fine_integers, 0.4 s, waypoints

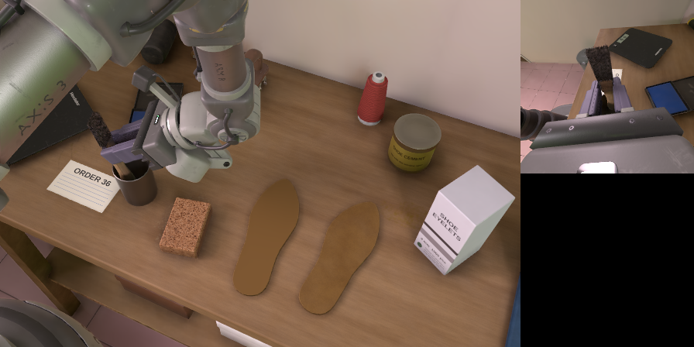R 387 206 859, -43 74 -51, 86 50 0, 24. Camera 148 -292 1500, 43 37 -82, 63 -77 -2
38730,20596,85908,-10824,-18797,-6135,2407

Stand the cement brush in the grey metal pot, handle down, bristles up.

38751,20592,85576,-10824,-18797,-6134,5007
